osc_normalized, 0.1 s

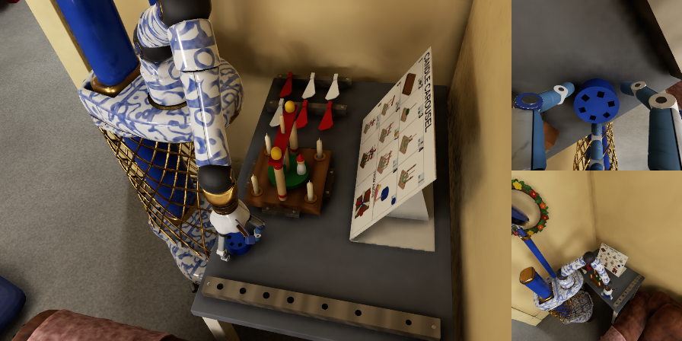R 403 -254 801, 0 1 -100, -81 -59 0, 78, tips 0 -46 147, 41 24 147, -41 23 147. Base. Camera 839 -630 1694, -43 49 -75, 84 52 -14

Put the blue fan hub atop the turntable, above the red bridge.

[0.000, 0.000, 0.000, 0.000, 0.000, 0.000, 0.03, 0.000, 0.009, 0.000, -0.006, -0.004, 0.000, 0.006, -0.003, 0.000, 0.000, 0.000, 0.000]
